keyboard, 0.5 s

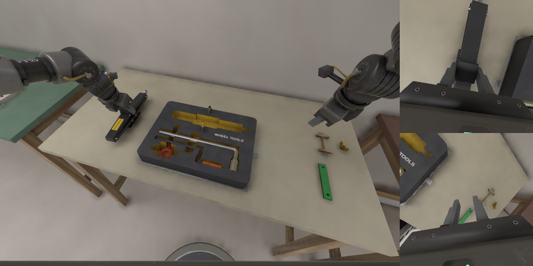R 362 380 369, 6 93 37, 74 -29 61, 31. L -320 526 559, 9 93 34, 97 -1 -24, 44. Base. Head 0 50. Camera 596, 0 77 63, 100 0 0

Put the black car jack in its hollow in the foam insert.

L> d101 r67 s14 e31 x10
